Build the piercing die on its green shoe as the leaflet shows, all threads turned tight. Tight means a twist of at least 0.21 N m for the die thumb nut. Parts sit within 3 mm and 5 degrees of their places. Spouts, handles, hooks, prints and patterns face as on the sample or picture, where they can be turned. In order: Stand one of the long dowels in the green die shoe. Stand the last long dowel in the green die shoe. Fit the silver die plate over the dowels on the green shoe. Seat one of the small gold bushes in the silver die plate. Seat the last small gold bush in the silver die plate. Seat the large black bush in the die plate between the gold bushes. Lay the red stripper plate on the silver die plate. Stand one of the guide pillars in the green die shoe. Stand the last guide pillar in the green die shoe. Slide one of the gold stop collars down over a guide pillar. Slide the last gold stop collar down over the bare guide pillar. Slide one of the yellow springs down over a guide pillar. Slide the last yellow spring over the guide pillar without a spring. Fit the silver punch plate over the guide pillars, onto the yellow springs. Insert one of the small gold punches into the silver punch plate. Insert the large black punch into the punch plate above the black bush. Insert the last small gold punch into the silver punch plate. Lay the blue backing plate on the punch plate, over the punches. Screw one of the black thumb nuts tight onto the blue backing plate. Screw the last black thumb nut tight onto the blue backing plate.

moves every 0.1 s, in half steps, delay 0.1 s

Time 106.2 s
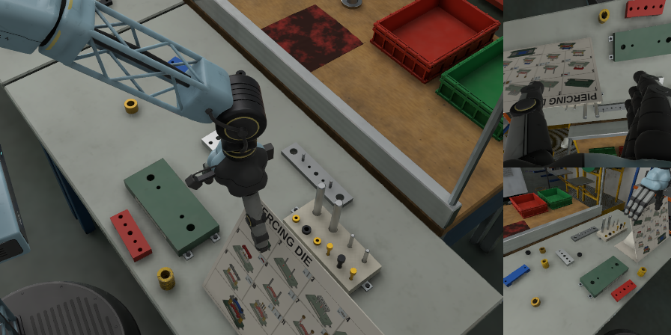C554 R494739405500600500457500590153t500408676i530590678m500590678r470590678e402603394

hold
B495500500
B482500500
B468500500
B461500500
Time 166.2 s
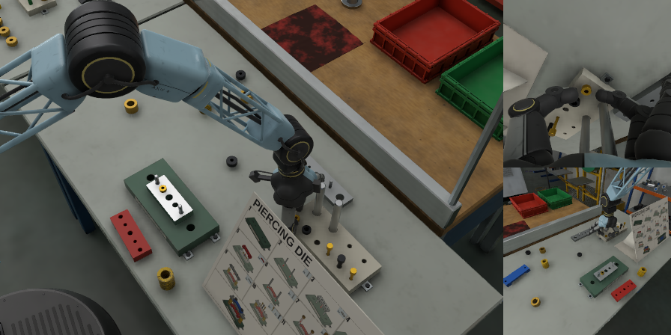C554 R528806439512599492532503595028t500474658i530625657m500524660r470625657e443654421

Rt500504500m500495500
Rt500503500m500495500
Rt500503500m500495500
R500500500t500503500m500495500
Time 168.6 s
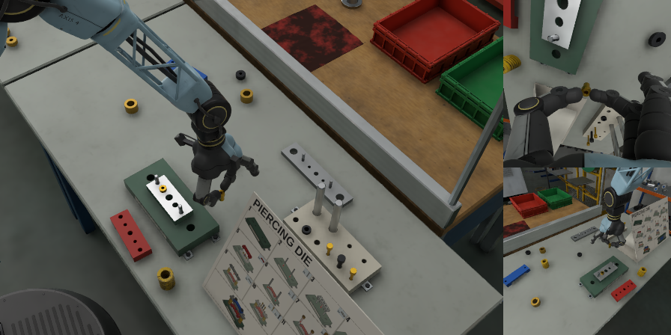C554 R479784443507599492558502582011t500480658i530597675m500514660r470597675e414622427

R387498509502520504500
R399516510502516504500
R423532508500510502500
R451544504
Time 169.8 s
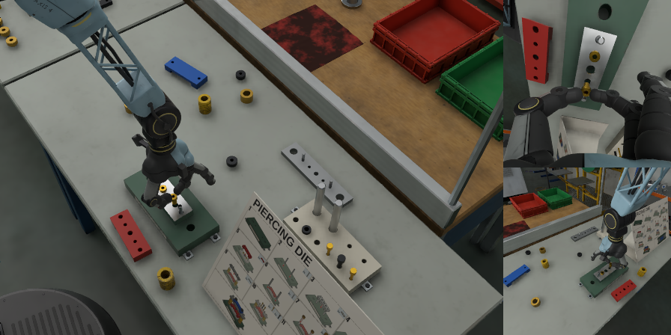C554 R453792446503600492568503573011t500480658i530596676m500514660r470596676e406618434

hold
R502506500502500502500
R504510500504500504500
R504514500504500504500
R502510500
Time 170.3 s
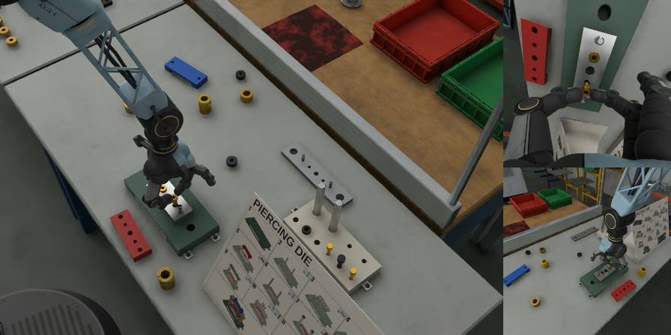C554 R454794446502600494568504573011t500480658i530596676m500514660r470596676e408619433

R498510502
R498508500
R500510498
R500508498
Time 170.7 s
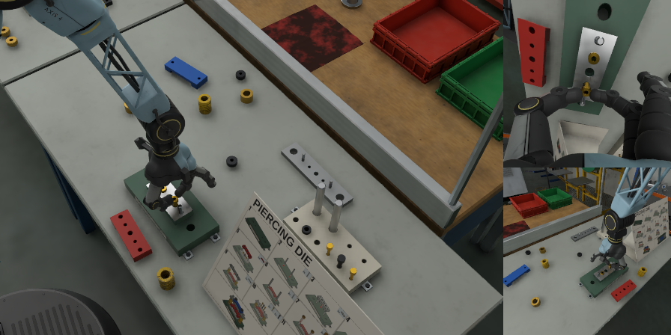C554 R453796446501600494568504573011t500480658i530596676m500514660r470596676e410621432

R500506500
hold
hold
R500508500
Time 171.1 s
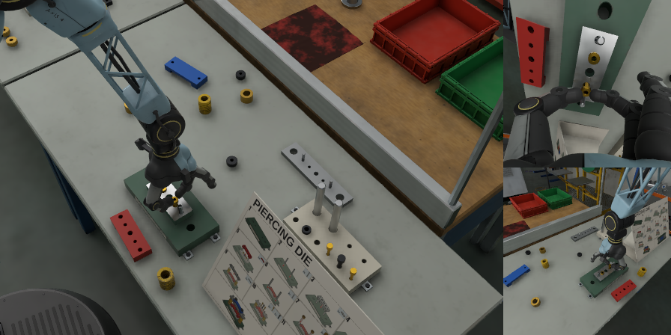C554 R454796446501600494568504573011t500480658i530596676m500514660r470596676e411621433

R500510500t500505498i500499500m500493497r500499500
R500506500t500502499m500497499
R500500500t500499500i500501500m500500501r500501500
R498490498506500502500i500501500m500501500r500501500
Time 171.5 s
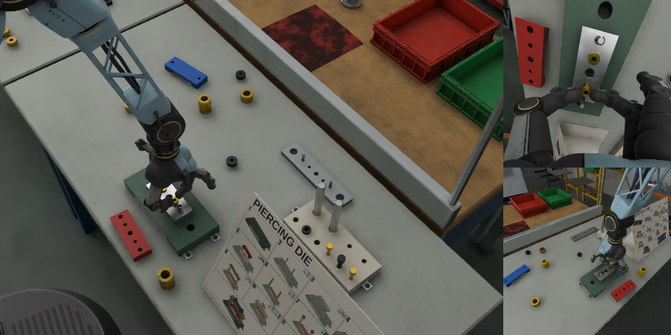C554 R454797446501600494568504573011t500480658i530595676m500514660r470595676e411621433

R498482498512500503500t500499500
R501484494t500497500i500508496m500504500r500508496
R500494498506500501500t500497500i500517490m500506500r500517490
R500500504i500522486r500519489
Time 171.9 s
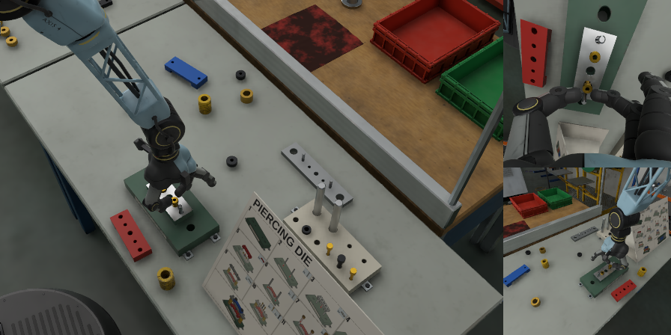C554 R453794445500600499568501573015t500478658i530600674m500516660r470600674e412620426

Ri500518488r500518488
Ri500512491r500513490
Ri500507494
Rt500503500i500504496m500498500r500505495
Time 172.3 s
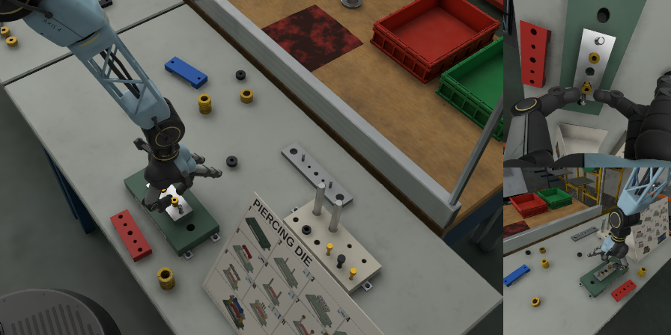C554 R453794446500600500568500573021t500477658i530621660m500521660r470621660e412620425

Rt500506500m500495500
R500502498
R500504500t500504500m500495500
R500504500t500504500m500495500
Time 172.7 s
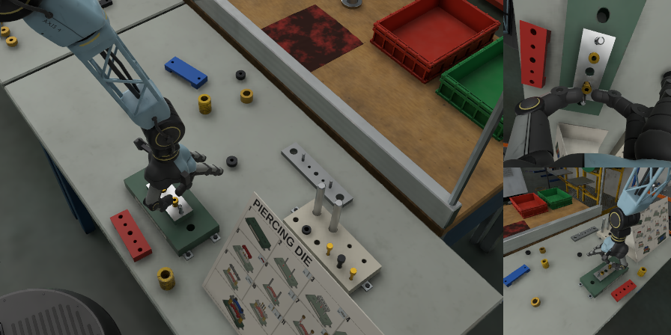C554 R453795446500600500568500573012t500482658i530624657m500516660r470624657e412620425

R500504500m500495500
R500506500t500504500m500495500
R500510500t500504500m500495500
R500514500t500505499m500495500
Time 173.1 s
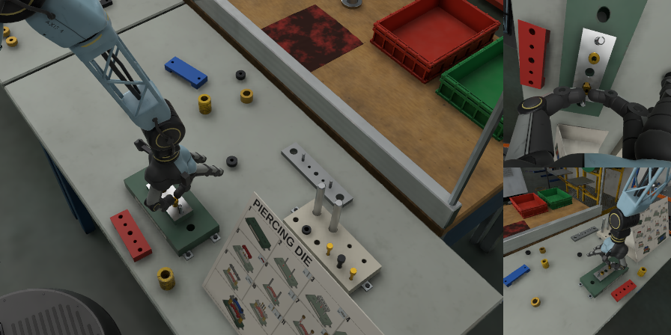C554 R453796446500600500568500573002t500485659i530624657m500511660r470625657e413620425

R500516500t500504500
R500522500t500504500
R500526500t500500501m500500501
R500528500t500505497i500497503m500489494r500497503
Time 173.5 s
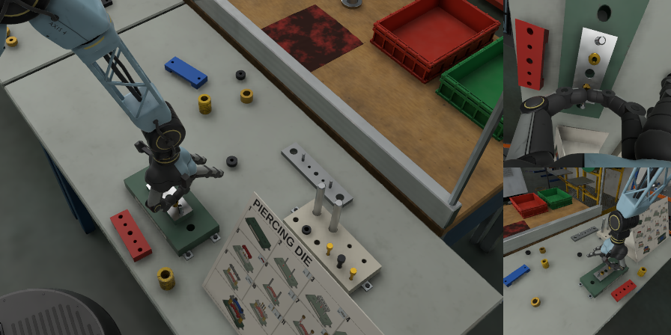C554 R453797446500600500568500573000t500489657i530624657m500507659r470625656e414621426

R500530500t500512492i500495505m500479486r500495504
R500532500t500517489i500493506m500471479r500493506
R500532500i500492506m500472481r500492506
R498530500i500492506m500473482r500492506
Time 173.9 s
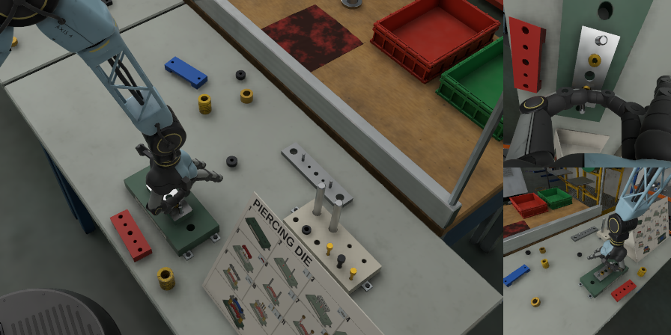C554 R453800446500600500568500573000t500490654i530619662m500506656r470619661e416623427

R498528500t500515492i500492506m500473483r500492506
Ri500492505r500492505
R498528500i500492505r500492505
Ri500492505r500492505
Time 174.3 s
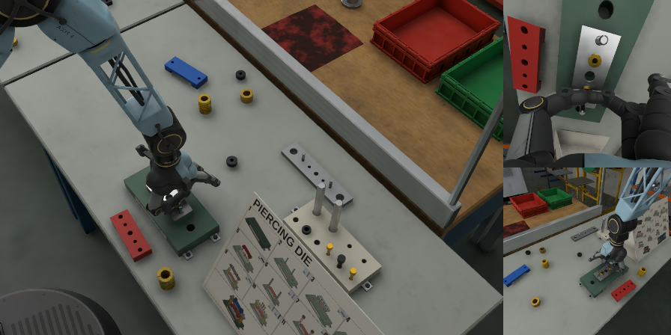C554 R453801446500600500568500573000t500490653i530609669m500506655r470609668e417624427

Ri500492505r500492505
R498528500i500492504r500492504
Ri500495502r500491504
R498524500i500497501
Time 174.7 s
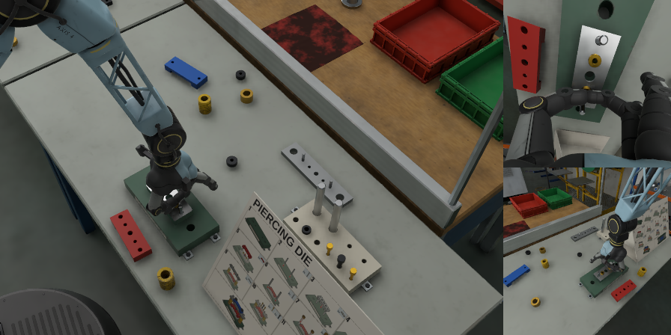C554 R453801446500600500568500573000t500490653i530599675m500506655r470599674e417624427

R498516500i500496501
R498506500
R498498500i500498501
R498492500t500513493i500503499m500477485r500503499
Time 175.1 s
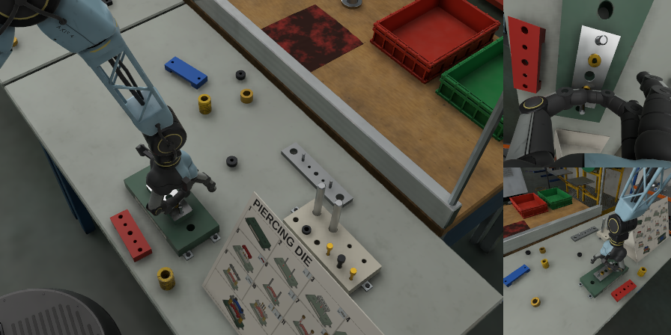C554 R454800446500600500568500573000t500490654i530594676m500506656r470595676e416624427

R498490498t500504498i500515493m500491494r500514493
R502476498t500498502i500521488m500503501r500518490
R504458498t500492503i500525483m500511503r500521486
R528450496500492500500t500489502i500515489m500514502r500518487
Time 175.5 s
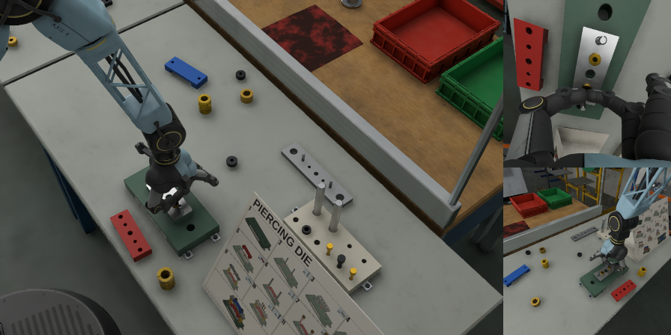C554 R454797445500600500568500573000t500488656i530611668m500508658r470609668e415622426

R567464488498476500500t500487502i500510492m500515502
R604486483498460500500t500488501m500512500
R618506480498450500500r500502498
R616512480498444498500
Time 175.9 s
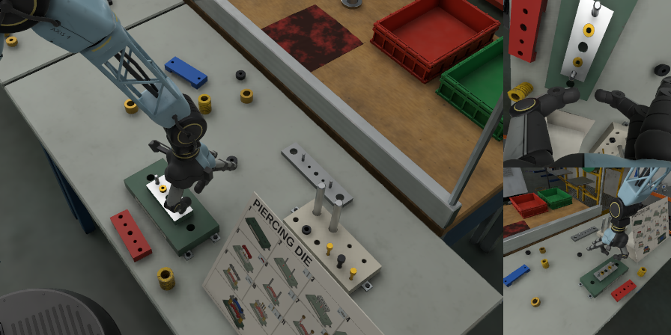C554 R468791443500600499553501585026t500475658i530625657m500524660r470624658e415620420

R616514480496442496500t500498500
R616514480496442496500
R614516479498442496500
R614514477499442494500
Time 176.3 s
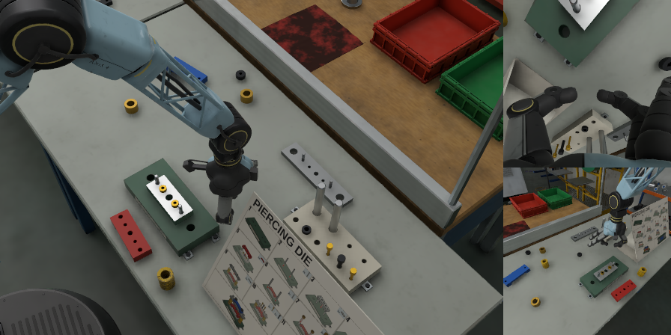C554 R491793439502600497515503599032t500472658i530625657m500526660r470624657e427630412

R616514478501442494500
R616514482501442494500
R616516480500442496500
R608516481501448494500
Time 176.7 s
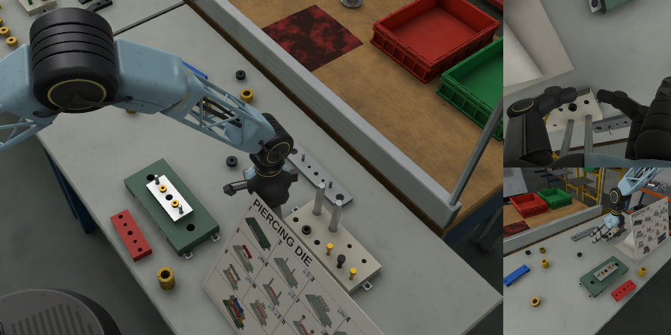C554 R514796435505600499474503597032t500471658i530625657m500526660r470624657e438642401

R596514482501460494500
R571516486500476496500
R547518492500488498500
R522518498
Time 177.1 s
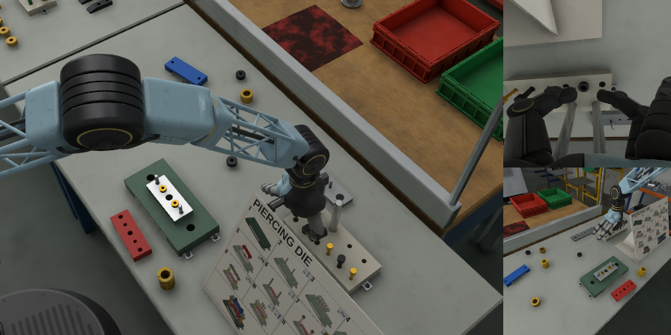C554 R532799431507600500451503587032t500471658i530625657m500526660r470624657e446655394

R508512501
hold
R498502500
hold
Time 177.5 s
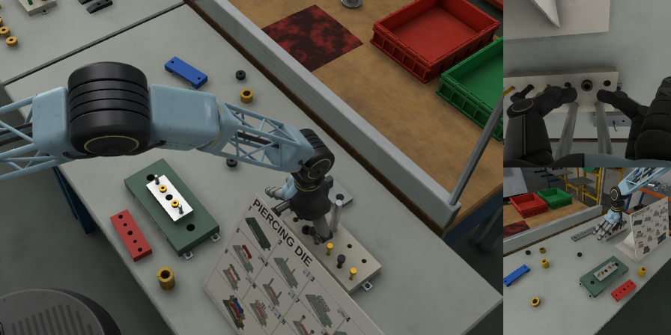C554 R534802431507600500450503587032t500471658i530625657m500526660r470624657e448659394

hold
hold
R500500500
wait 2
R500506500
R500512500
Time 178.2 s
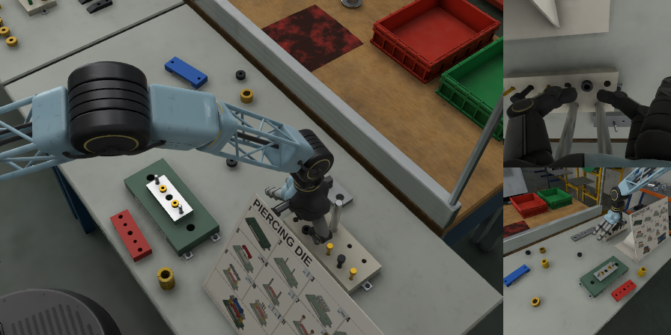C554 R534802431507600500451503587032t500471658i530625657m500526660r470624657e448659394

R500518500498500498500
R500518500
R500516502
R500512500t500503500m500499500
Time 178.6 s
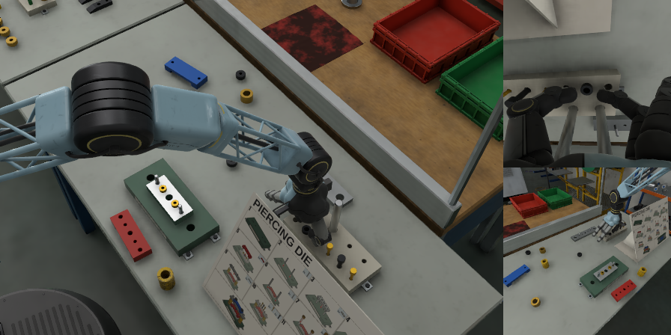C554 R534805431508600500451504587032t500471658i530625657m500526660r470624657e449660395

R500508500t500506500m500495500
R500504500
R500502500t500504500m500495500
Rt500503500m500495500
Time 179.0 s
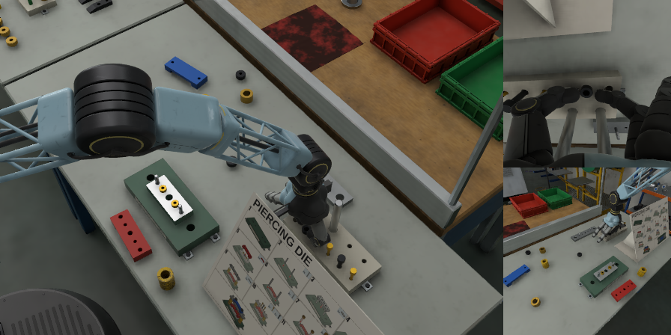C554 R534807431508600500451504587023t500476658i530625657m500522660r470624657e449661395

hold
Rt500503500m500495501
Rt500499499m500499500
Rt500501498i500498501m500497498r500498502
Ri500496504m500496497r500495504
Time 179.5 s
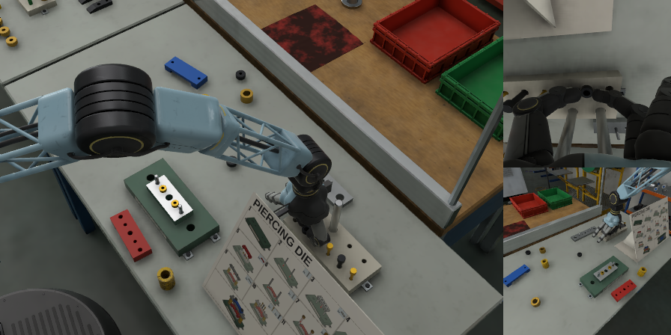C554 R534807431508600500451504587017t500478658i530625657m500518661r470624657e449661395

Rt500503499i500494505m500495498r500494505
Ri500492506m500496499r500493506
R500492500i500493505r500494505
R500478500t500503499i500493505r500493505
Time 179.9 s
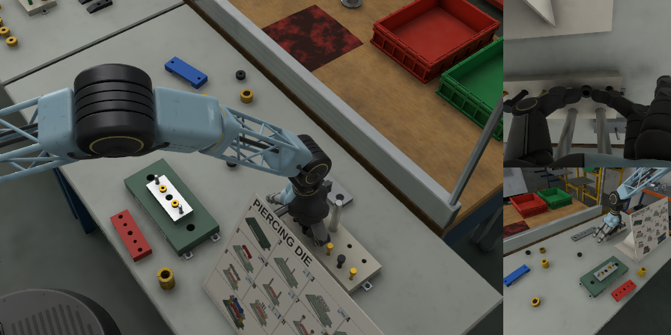C554 R534807431508600500451504587016t500478657i530619662m500517659r470619662e449661395

R494466501i500494504m500496498r500493505
R484460505t500504499i500493505m500495498r500493505
R459464511500508502500t500504498i500493505m500494497r500493505
R430466516500522502500t500505498i500492505m500493497r500493504
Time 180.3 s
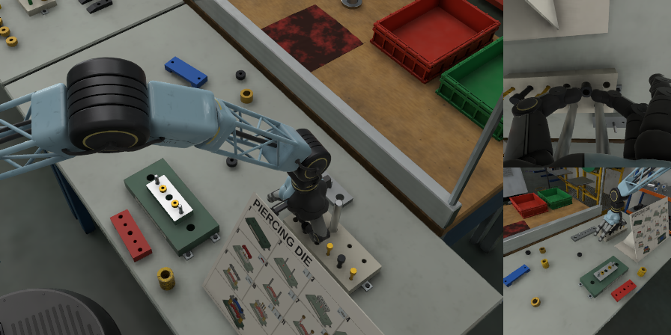C554 R532801432508600500451505587015t500479658i530610668m500517660r470611668e447657395

R406470522500536502500m500492496
R396472525500546502500t500506497i500495503m500491496r500495503
R393476527500550502500i500495503r500493503
R394478525500552502500
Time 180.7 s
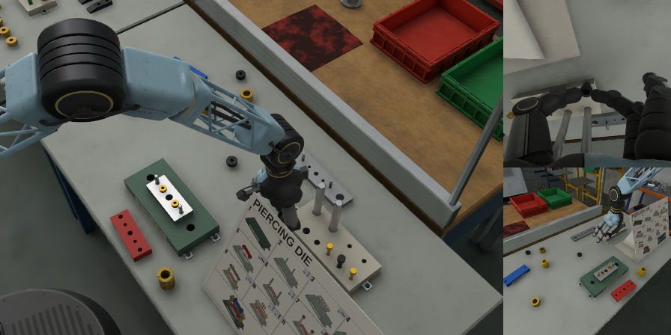C554 R516795435508600498471504595015t500479658i530603673m500517660r470603672e439643401

R392478525500552502500
R392478525500554504500i500498501r500497502
R394480525500552504500
R394480525500552504500
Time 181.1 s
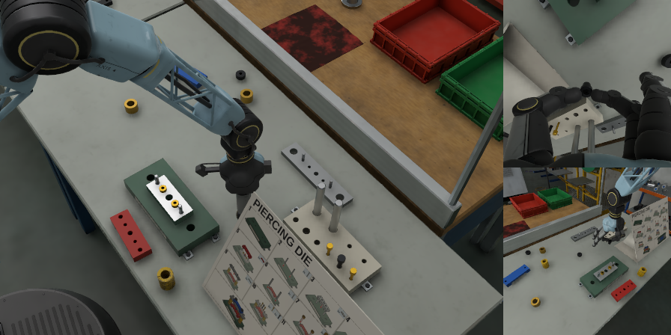C554 R495791440506600496507504600015t500479658i530599675m500517660r470597675e427630412

R394482525500552504500
R392486525500552504500
R392492525500552504500
R394496525500550502500
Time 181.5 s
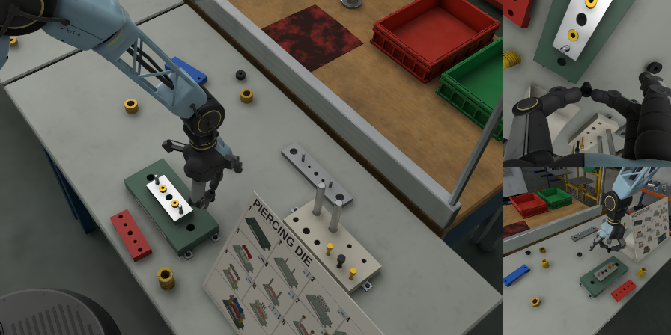C554 R473787445503600494542504591015t500479658i530598675m500517660r470595676e415621422

R402504522500542502500
R418514519500528502500
R443522513500514502500
R467526507
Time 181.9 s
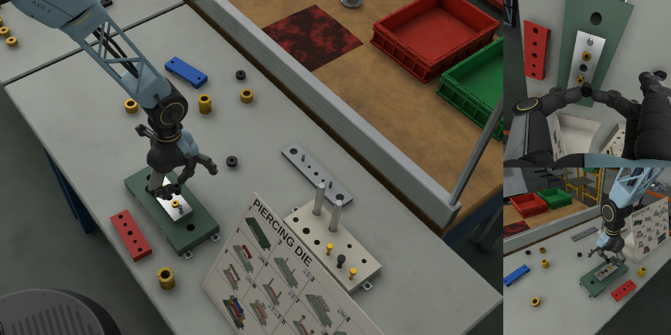C554 R453788450501600494567504574015t500479658i530598675m500517660r470595676e406616430

R484522505
R496514502500500502500
R500506500
hold
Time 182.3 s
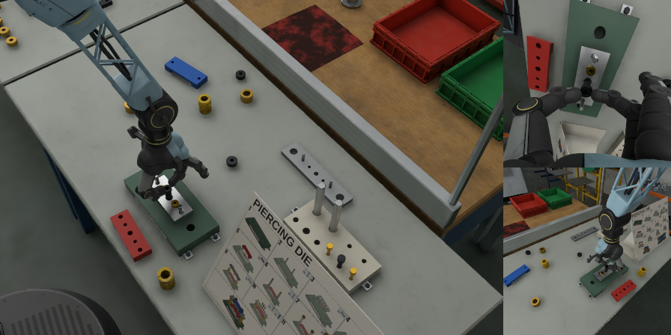C554 R449792451500600494568505573015t500479658i530598675m500517660r470595676e406618433

hold
hold
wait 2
R500504500508500505500
R502510500513500507500
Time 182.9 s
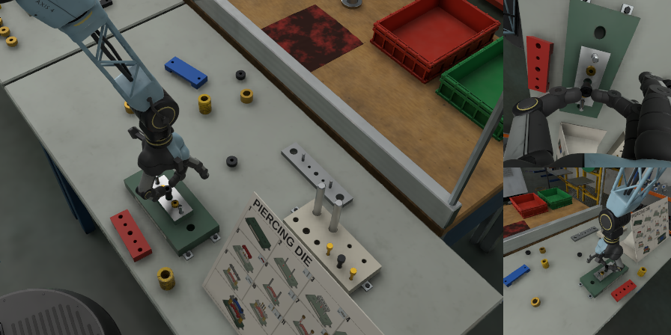C554 R449792451500600494568505573015t500479658i530598675m500517660r470595676e407618433

R504512496511500507500
R502510498
R498508502
R498510502
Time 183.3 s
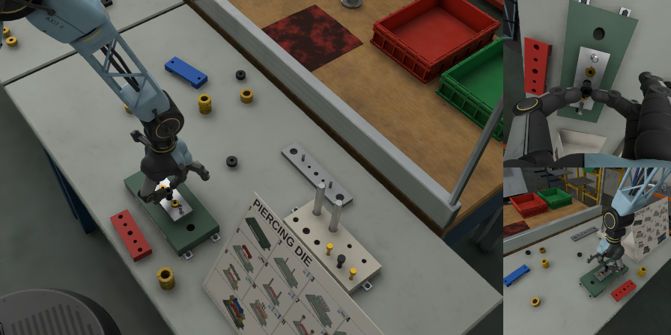C554 R449794451496600500568503573015t500479658i530598675m500517660r470595676e412620426

R500510498
R500508500
R500504500
hold
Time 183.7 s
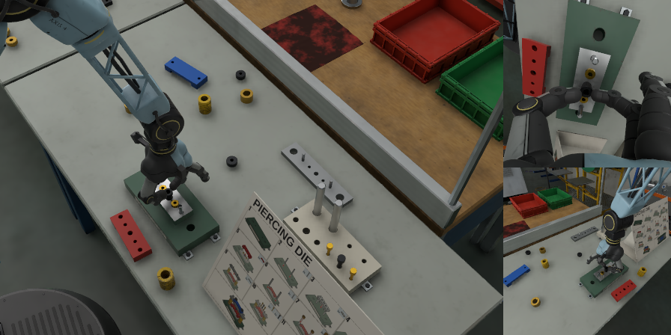C554 R449796451496600500568503573015t500479658i530598675m500517660r470595676e413621427

hold
R500508500
R500510500t500504498i500499500m500493497
R500506500t500501499m500498499
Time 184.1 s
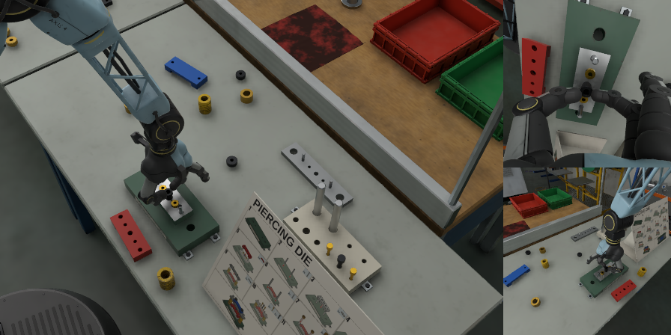C554 R449796451496600500568503573015t500479658i530598675m500517660r470595676e414621427

R500498500t500499500i500501500m500500501
R498490500500500496500i500501500m500501500
R496482500501500492500t500499500m500502500
R496484502501500492500t500498500i500506497m500504500r500507497
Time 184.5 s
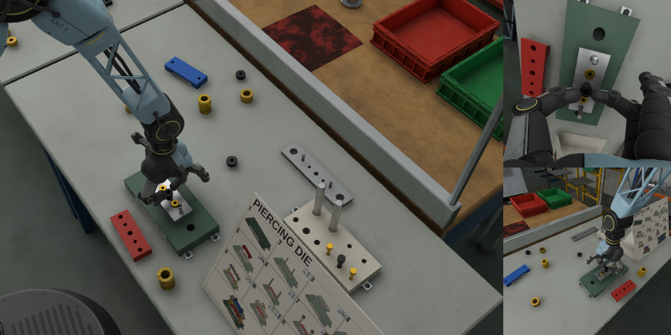C554 R449796451497600500568502573016t500478658i530599675m500517660r470595676e413621427

Rt500497500i500514491m500505500r500517491
R500500500i500519488r500521487
Ri500517488r500517488
Ri500513490r500513490
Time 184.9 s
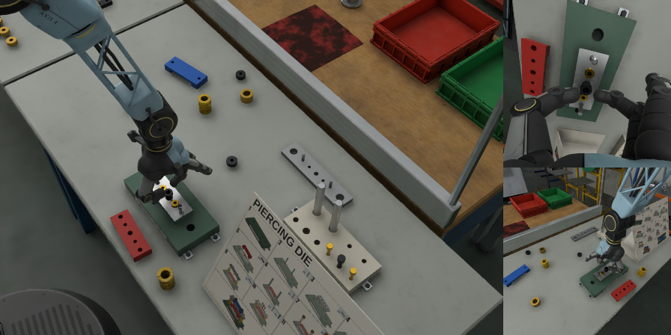C554 R449794451500600500568500573022t500476658i530611668m500521660r470610669e410619428

Rr500509493
Rt500503500i500505496m500499500r500506495
Rt500506500m500496500
R500502498t500505500
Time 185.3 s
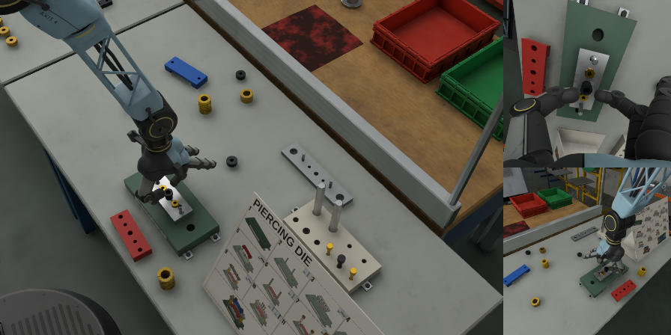C554 R449794451500600500568500573023t500475658i530624658m500522660r470623658e410619428

R500504498t500504500m500496500
R500506500t500503500m500496500
R500504500t500503500m500496500
R500506500t500503500m500496500
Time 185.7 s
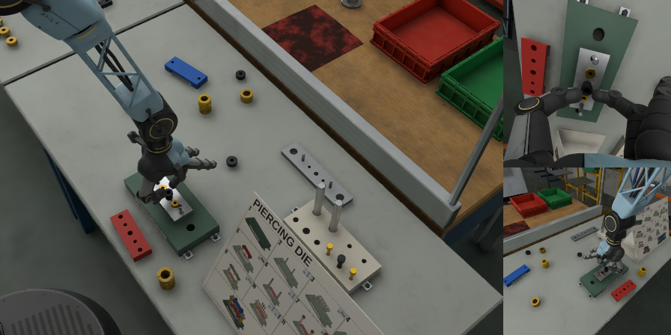C554 R449795451500600500568500573013t500481658i530623659m500517660r470625657e411619428

R500508500t500504500m500496501
R500514500t500504500m500496501
R500516500t500504500m500495500
R500520500m500496500
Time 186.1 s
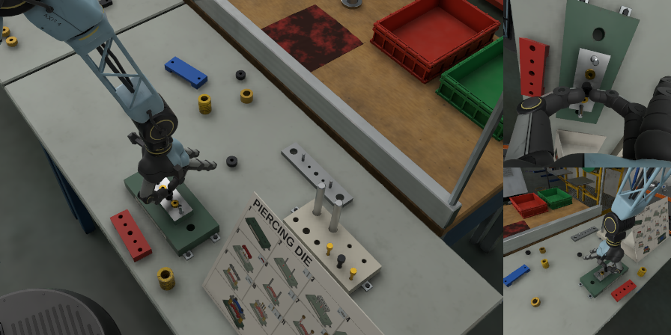C554 R449796451500600500568500573004t500485657i530623659m500512660r470625657e411620428

R500524500t500503501m500496501
R500528500
R498530500t500502502m500499502
R498532500
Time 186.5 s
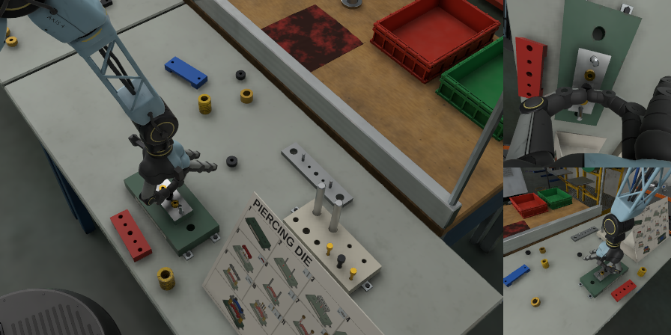C554 R449798451500600500568500573000t500489656i530623659m500507658r470625657e413622429

R498532500t500502502
R498530500t500497502m500501502
R498532500t500504499i500499500m500490496r500498502
Rt500511494i500496503m500479488r500495505
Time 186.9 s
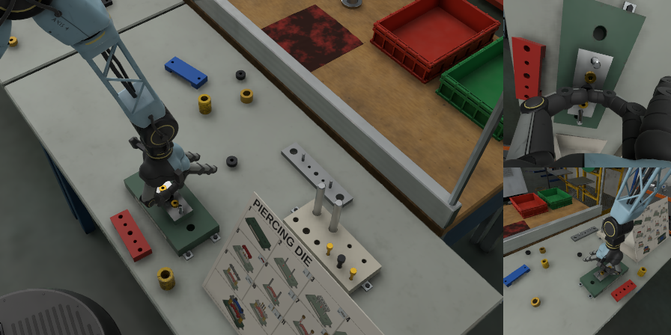C554 R449800451500600500568499573000t500490655i530623659m500508657r470625657e414623430

R498530500t500516491i500493506m500473482r500491508
Rt500516492i500494505m500473483r500491507
Rt500515494i500495504m500474485r500492506
Ri500495503r500492506
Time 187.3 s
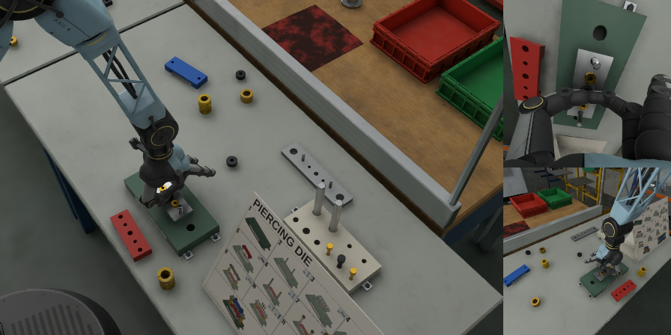C554 R449801451501600501568499573000t500490652i530614666m500507655r470617664e415624430

Rt500495506i500512490m500504506r500510491
R498522500t500498506m500500506
R498514500
R498506500m500501505
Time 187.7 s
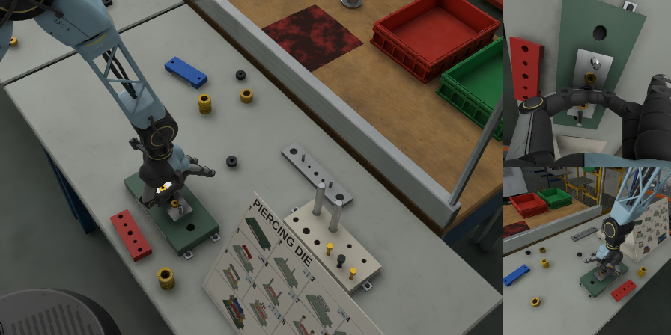C554 R449801451501600501568499573000t500490652i530619662m500507655r470619661e415623430

R498498500m500500504
R500494500t500493503m500511503
R500492500t500490502m500515502r500501500
R498482498t500497501m500506501
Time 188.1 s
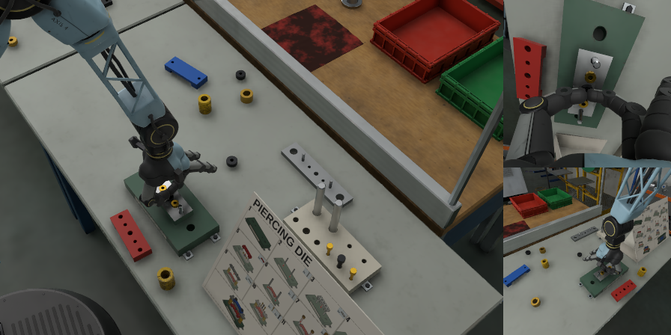C554 R449799451500600500568500573000t500487657i530625657m500509660r470624657e414622430

R492464495500496500500t500497500m500503500
R485452487500484500500t500495500m500502500
R476452478500464500500t500491500m500507500
R470462469500448500500t500489500m500510500
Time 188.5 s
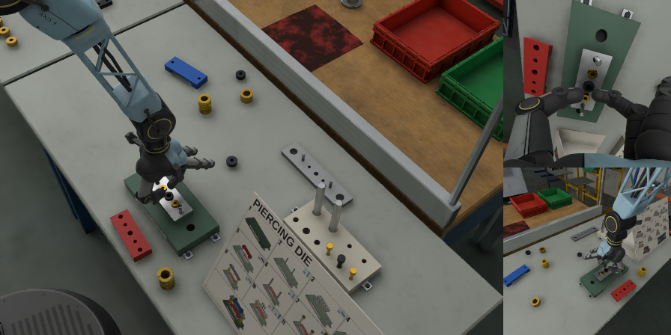C554 R447793450500600500565500576014t500481658i530625657m500518660r470625657e409618426

R465472467500442500500t500488501m500511500
R463480467500442500500t500488502m500511500
R461486467500442500500t500488505m500511505
R461490465500442502500t500488510m500512510
